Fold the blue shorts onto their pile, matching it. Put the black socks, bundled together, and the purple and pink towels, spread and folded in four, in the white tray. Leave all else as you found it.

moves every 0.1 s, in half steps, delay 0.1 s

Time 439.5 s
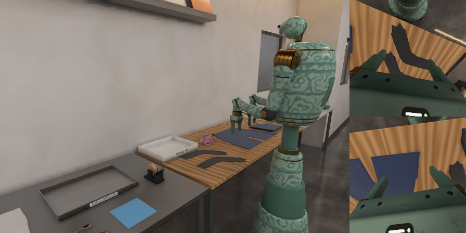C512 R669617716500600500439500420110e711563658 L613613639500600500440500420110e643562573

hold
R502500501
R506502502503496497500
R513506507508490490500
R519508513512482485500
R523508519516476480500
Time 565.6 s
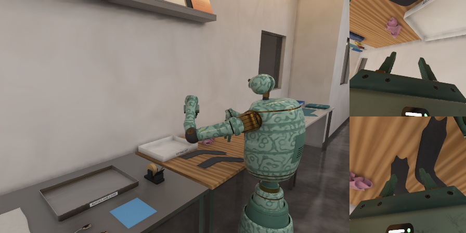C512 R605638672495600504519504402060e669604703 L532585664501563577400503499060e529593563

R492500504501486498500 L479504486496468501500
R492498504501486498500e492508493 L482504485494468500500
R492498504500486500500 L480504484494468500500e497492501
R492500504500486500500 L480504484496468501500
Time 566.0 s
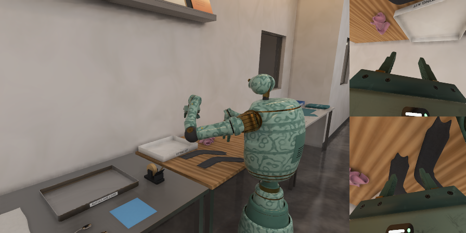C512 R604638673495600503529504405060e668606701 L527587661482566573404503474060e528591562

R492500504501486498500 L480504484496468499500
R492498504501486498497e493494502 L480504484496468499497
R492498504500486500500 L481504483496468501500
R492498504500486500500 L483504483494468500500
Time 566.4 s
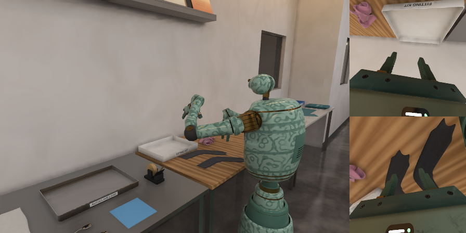C512 R602638674496600503540504408057e666605701 L523588657465569564413502451057e527588562

R492500504500486500500 L481504483496468501500
R492498504500488500500 L481504483496468501500
R492498504501488498500 L481504483496466499500
R492498504501486498497 L483504483496468499497
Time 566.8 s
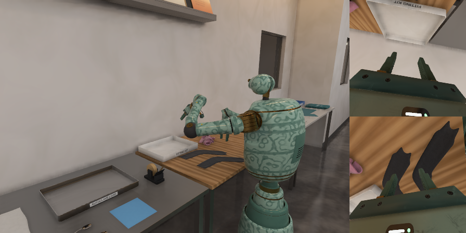C512 R600638675497600502549503413057e665606700 L518589653451571551428501430057e527584565

R492500504500486500500e494496500 L483504481494468500500
R492500504498486499500 L483504481494468500500
R492498504499486497500 L483504481496468499500
R490498503501486498500 L483504481496468499500
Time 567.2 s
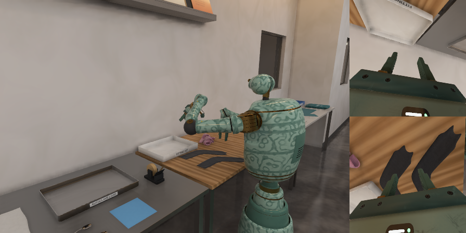C512 R598638676498600501559502419054e663605700 L514590649441573535448498415054e527580568

R492498504500486500500 L483504481496468501500
R494500504500486500497 L483502481496466501497
R492500504500486500497e494492500 L485502482496468499500
R492498504501486498500 L486504480496468499500
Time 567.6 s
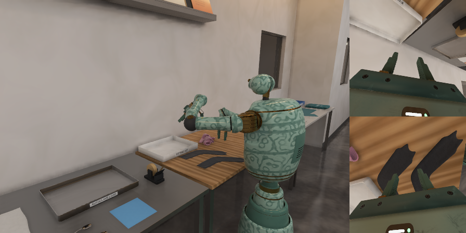C512 R596638677498600501567502426051e662605700 L510591646434574517471495405051e527574571

R492498504501486498500 L486504478494468498500e502454511
R493500502500486500500 L486504480494468500500e503444510
R492498504500486500500 L486504480496468501500e506444508
R492498504500486500500e493490502 L488502481496468499500e511448512
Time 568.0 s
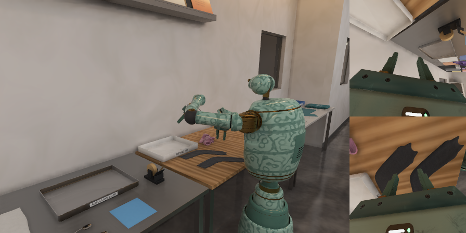C512 R594638678499600500575501434051e660605699 L507592641433574497495492400051e528563573

R492498504501486498500 L486502480496468499500e512450515
R492500504501488498500 L488502481496470499500e513458517
R492500504500490500500 L491502484496474499500e512466513
R496498501500494500500 L495500490498482499500e511474512
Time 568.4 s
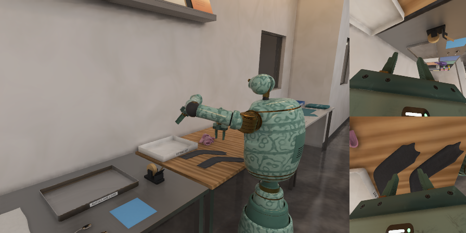C512 R592638679500600500581500441051e658603699 L504593637436574480518489402051e531554577

R500498500500496500500 L498498493
hold
L501500498500500500500
hold
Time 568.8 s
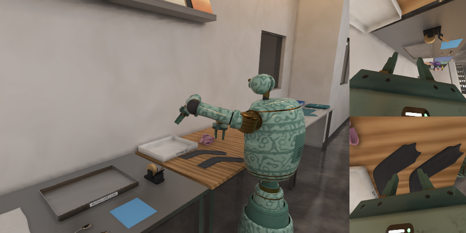C512 R592638679500600500582500443051e658603699 L504593636437574477521489403051e532552577

R501500498500500500497 L501500503500502500497
R502500501500498500500 L507506509499506497500
R503500503500496500500 L514514515498512493500
R504500506500492500500 L521524524500518489500e500512506
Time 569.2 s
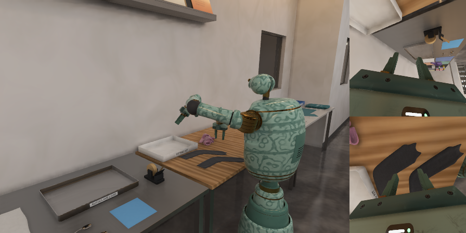C512 R592638679500600500583500444051e658604699 L505595639438576480516487402048e532554578

R504502506500490500500 L525532530499522485500e498524506
R504504506500490500500 L527538531500526483500
R502506505500490500497 L527540533499526485497
R502508505500490500500 L525542530499526485500
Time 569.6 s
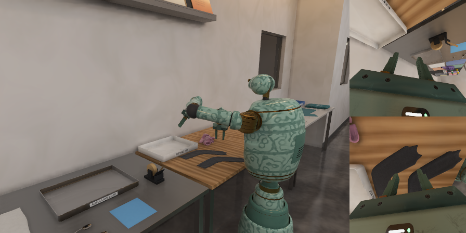C512 R593639680500600500587500451045e659605699 L511603646445583490496486401045e531560580

R504510506500488500500 L526544528500526483500
R504512506500488500500 L524546528500526483500
R502514505500490500500 L522548527499526485500
R501516504500490500500e505506498 L521550524499526485500
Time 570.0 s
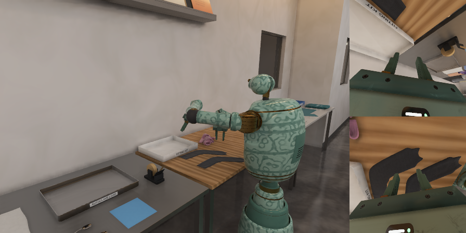C512 R594642682500600500591500458045e661608698 L516614652454589499475486404045e531570581

R501516503500490500497e506502500 L520552522500526483497
R503516503500490500500 L518554521500526483500
R503518503500488500500 L518556521499526485500
R501520504500488500500 L517554519499526485500
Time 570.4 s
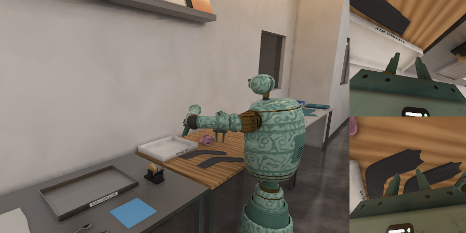C512 R594646683500600500594500466042e662610697 L520626657466594506455490411042e532579582

R499520504500490500500 L516556516500526483500
R499520502500490500500 L514558515502524484500
R500524500500490500497 L514560515501524485497
R500524500500490500500 L512560513498524487500
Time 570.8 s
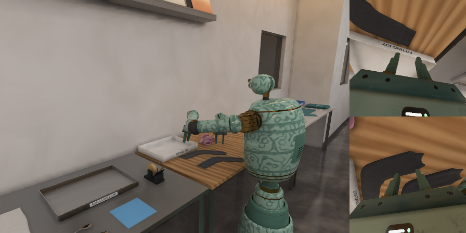C512 R594651683501600499597499474042e662614694 L523639661480597511438496422041e534588583

R499526502502492501500 L509560512498522487500
R499532502 L507564511501512492500
R497538501500498500500e505532474 L506568508501504498500
R497546501 L504572508
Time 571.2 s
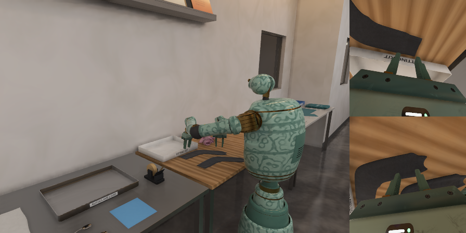C512 R593658684501600500598499478039e663620690 L524654663488599512430500429039e538595585

R498550499 L502572507
R498542499 L501558504
R500528500 L501540503
R500512500 L501518503
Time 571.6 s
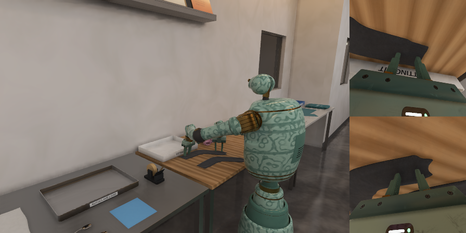C512 R593668684501600500598499478039e664624686 L524667665487599512430500429039e543601588

R501504498 L500504500
hold
hold
hold
R502498501
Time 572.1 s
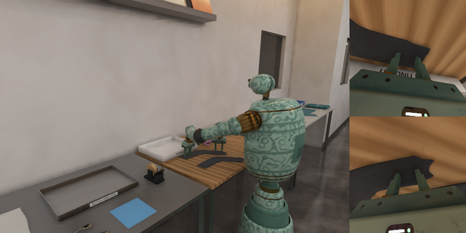C512 R593668684501600500598499478039e664625685 L524668665487598512430500429039e543601588

R502500501 L501500498
R500502500 L501502498
R501504498 L500504500
R501504498 L502506501
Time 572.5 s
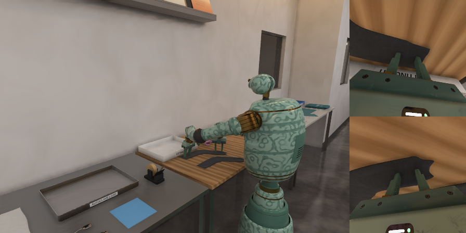C512 R593669684501600500598499478039e664625685 L524669665487598512430500429039e543602588

R500506500 L502506501
R500506500 L501506498
R500504500 L501506498
R500504500
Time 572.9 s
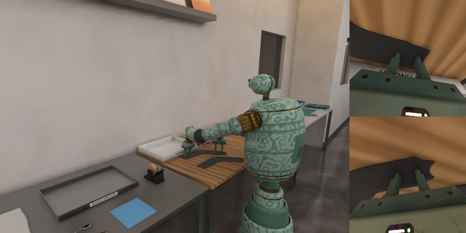C512 R593670684500600500598499478039e664625685 L524669665487598512430500429039e544602588

R498506499500500500494 L500506500500500500494
L502506501
R496504501500500500492 L503506503500500500494
R495504502 L505506504
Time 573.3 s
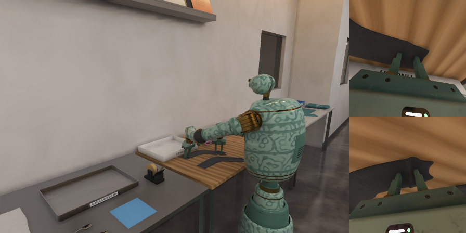C512 R592670684500600500598500478028e663625684 L525669665487598513430500429027e544602588

R495506502500500500495 L505506504500500500495
R495504502 L505506504
R495504502500500500494 L505506504500500500494
R493506502 L504504506
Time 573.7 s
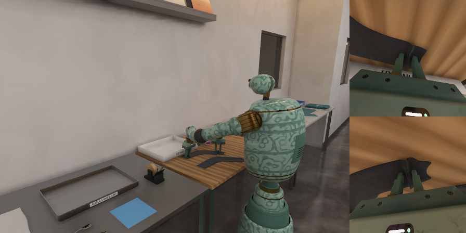C512 R591670684500600500598500478017e662625684 L526669666487598513430500429017e544602589

R495504502500500500494 L505506504500500500494
R496504501 L507506505
R496506501500500500497 L505504504498500499497
R495504502 L504506506
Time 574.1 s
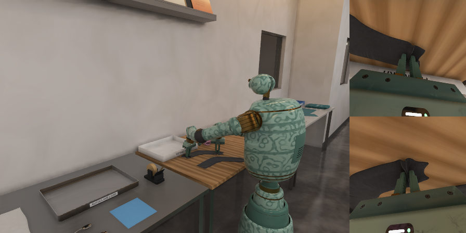C512 R590670685500600500598500478006e661625684 L527669667487598512430500429007e545602590

R495504502500500500495 L504506506500500500495
R493506502 L505504504
hold
R497504501 L504506501
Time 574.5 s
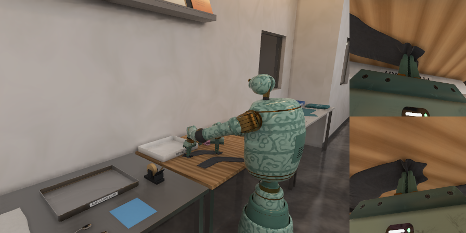C512 R589670685500600500598500478004e660624684 L527669668487598512430500429004e545602591

hold
L502506501
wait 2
R503492499 L503494499
R505480498 L506482496
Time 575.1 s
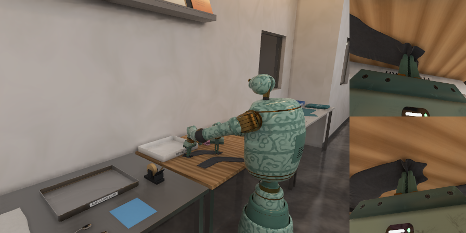C512 R589670685500600500598500478004e660624684 L527669668487598512430500429004e545602591

R508468494 L508470490
R511462487 L512464485501500498500
R515468482500498500500 L516470480499500497500
R517478481 L517478476495498496500
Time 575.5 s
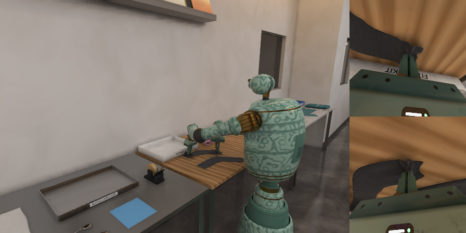C512 R590663683500600500598500478004e662622687 L529663665488598513430500428004e541600586

R521484478500496500500 L523484472496496494500
R524486474 L526486469496496494500
R526488469498496499500 L528490463495496496500
R529490466499496497500 L531492460497496497500
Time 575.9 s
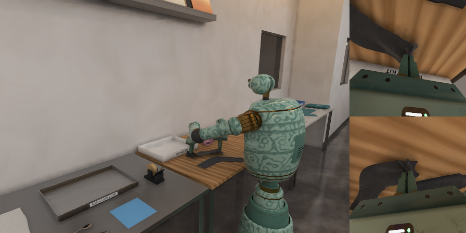C512 R595659678499600500598501481004e665621690 L534659659491599509432501427004e538600581

R533494461501496498500e518502504 L535494455498496495500
R535494459500496500500e521506501 L536494451495498496500
R529496466 L531496460495498496500
R521498476498498499500 L523500472497498497500
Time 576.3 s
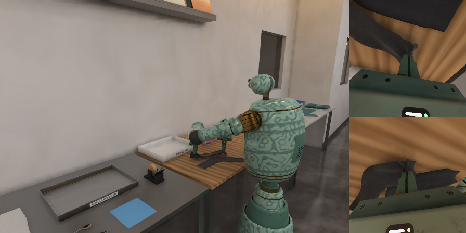C512 R602658669499600500599501483004e669621690 L542658649493599507434500425004e535599574

R511500487 L511502487
L504500495
hold
R500500500
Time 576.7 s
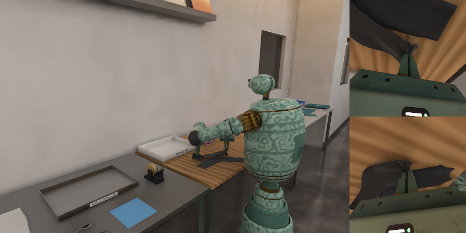C512 R604658667500600500599500484004e670621691 L544658647494600506434501425004e534600572

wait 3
R498500499
hold
R501498498
hold
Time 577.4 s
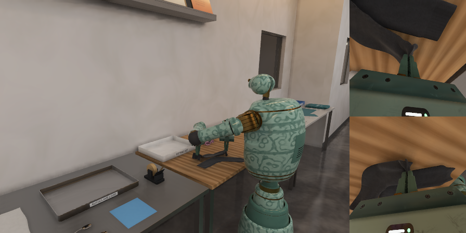C512 R604658667500600500599500484004e669621691 L544658647494600506434501425004e534600572

hold
R500500500
hold
R504494495 L504494495
R510488489 L507488486
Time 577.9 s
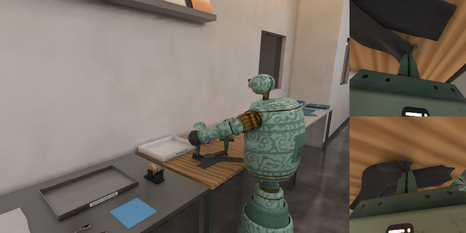C512 R604658666500600500599500484004e669621691 L544657646494600506434501425004e534599572

R519484483 L513484475
R523484476 L516484467
R524486474501498498500 L518486468
R524490474 L517490470
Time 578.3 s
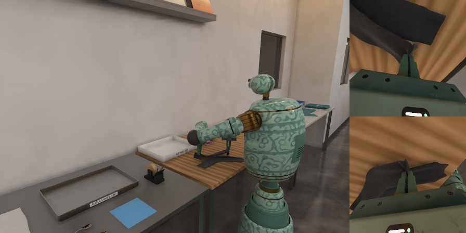C512 R608654662500600500599500484004e670618694 L547654640494600507434501425004e532598567

R526494475 L517494470498498499500
R526500475500500500500e511504500 L517498470496498499500
R528506474e513512494 L516506472495500496500
R529514472e516514491 L518514474496500494500
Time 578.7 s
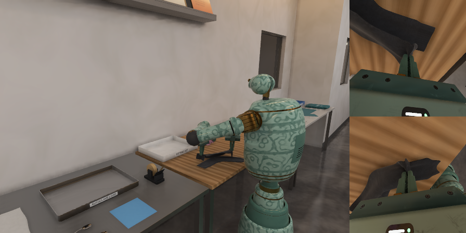C512 R614654656500600500599500485004e673619694 L551654634495600504435500424004e530597563

R526520473e517518489 L518522474496500494500
R526524475 L518526474495500496500
R519526483 L514526479495500496500
R510526491 L514526486495500496500
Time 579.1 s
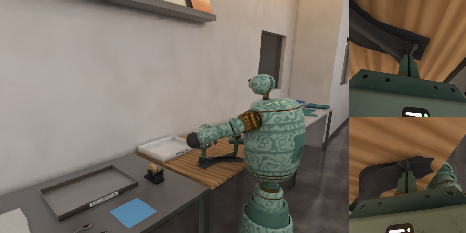C512 R619660651500600500599500485004e677623691 L554660629499600501435500424004e531600560

R503530492 L516530491
R496532492 L517532495
R493526495 L513526500
R494518498 L509520503
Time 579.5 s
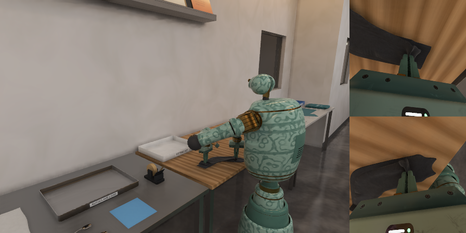C512 R619666650500600500599500485004e679627686 L558666628500600500435500424004e533604561

R496512499e505512485 L506512502
hold
hold
hold
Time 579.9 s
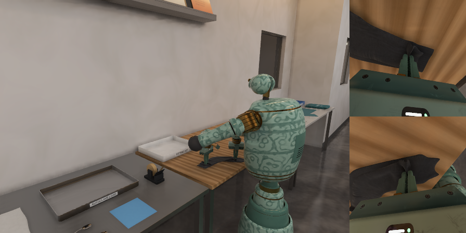C512 R618668650500600500599500485004e679629685 L558668628500600500435500424004e533604561

hold
hold
R503500499500500500510 L499500497500500500510
R504500499500500500519 L498500495500500500519
R509500499 L496500494
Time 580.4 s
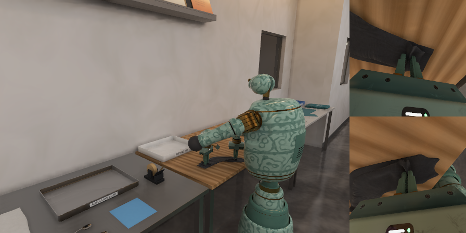C512 R619668650500600500599500485004e680629685 L558668627500600500435500424023e533604560

R511502498500500500531 L494500494500500500512
R511502498 L493500491
R511502498500500500536 L493500491500500500505
R510502497 L494502494
